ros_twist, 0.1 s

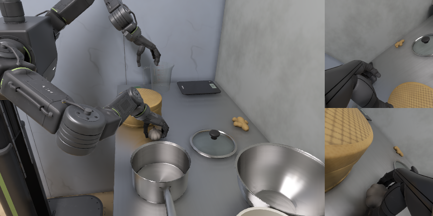R 502 -112 15, 0 0 -100, 99 17 0, 50, tips 13 8 105, 18 71 106, 3 70 105, -10 65 102, -23 69 91. L 493 55 250, 0 0 -100, -98 -17 0, 60, tips 12 -3 104, 18 -75 105, 3 -75 106, -10 -76 102, -23 -75 91. Camera 405 -885 570, 14 86 -49, 99 -15 2

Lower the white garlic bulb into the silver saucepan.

right_twist: {linear: {x: -0.002, y: 0.002, z: 0.011}, angular: {x: 0.00, y: 0.00, z: 0.00}}
right_gripper: {position: 0.032}
right_thumb: {thumb_x: 0.001, thumb_y: 0.024, thumb_z: -0.013}
right_index: {index_x: 0.000, index_y: -0.015, index_z: -0.010}
right_middle: {middle_x: 0.000, middle_y: -0.004, middle_z: -0.010}
right_ring: {ring_x: 0.000, ring_y: 0.000, ring_z: 0.000}
right_little: {little_x: 0.000, little_y: 0.000, little_z: 0.000}
left_twist: {linear: {x: 0.000, y: 0.000, z: 0.000}, angular: {x: 0.00, y: 0.00, z: 0.00}}
left_gripper: {position: 0.060}
left_thumb: {thumb_x: 0.000, thumb_y: 0.000, thumb_z: 0.000}
left_index: {index_x: 0.000, index_y: 0.000, index_z: 0.000}
left_middle: {middle_x: 0.000, middle_y: 0.000, middle_z: 0.000}
left_ring: {ring_x: 0.000, ring_y: 0.000, ring_z: 0.000}
left_little: {little_x: 0.000, little_y: 0.000, little_z: 0.000}
